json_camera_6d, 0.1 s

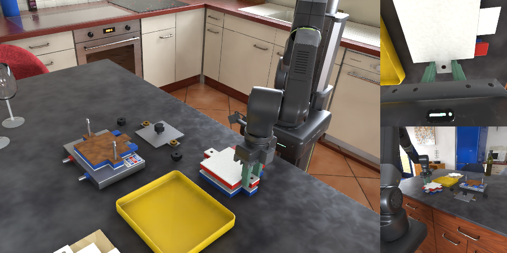R 161 138 886, -4 85 53, 74 -33 58, 32. Base. Camera 628, 4 -85 -53
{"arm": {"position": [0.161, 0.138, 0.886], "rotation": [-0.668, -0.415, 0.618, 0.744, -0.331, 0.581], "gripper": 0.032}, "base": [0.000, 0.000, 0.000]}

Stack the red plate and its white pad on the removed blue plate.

{"arm": {"position": [0.160, 0.147, 0.892], "rotation": [-0.667, -0.415, 0.618, 0.744, -0.331, 0.581], "gripper": 0.046}, "base": [0.000, 0.000, 0.000]}
